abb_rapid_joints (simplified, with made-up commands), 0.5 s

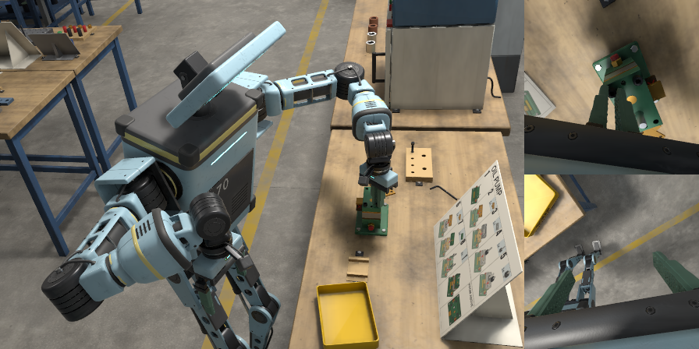R joints 119 74 -83 121 -72 108 -130, 340 -360 321, -1 0 -100, 0 -100 0, 110. L joints 101 55 -100 110 86 -80 -55, 432 274 114, 1 -1 -100, -94 35 -1, 11. Torso joints 501. Base. Camera 910 -943 1196, -48 65 -59, 85 52 -11
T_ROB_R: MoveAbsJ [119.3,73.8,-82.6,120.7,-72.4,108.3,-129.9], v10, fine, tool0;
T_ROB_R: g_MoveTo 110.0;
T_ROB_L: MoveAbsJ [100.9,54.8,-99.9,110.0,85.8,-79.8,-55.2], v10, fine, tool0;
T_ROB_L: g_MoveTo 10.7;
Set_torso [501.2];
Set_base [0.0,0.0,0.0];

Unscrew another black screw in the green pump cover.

T_ROB_R: MoveAbsJ [118.8,73.7,-83.0,120.5,-72.7,108.0,-130.1], v10, fine, tool0;
T_ROB_L: MoveAbsJ [99.6,54.6,-99.1,109.6,85.4,-80.0,9.6], v20, fine, tool0;
T_ROB_L: g_MoveTo 0.0;
Set_torso [503.1];
Set_base [0.0,0.1,0.0];
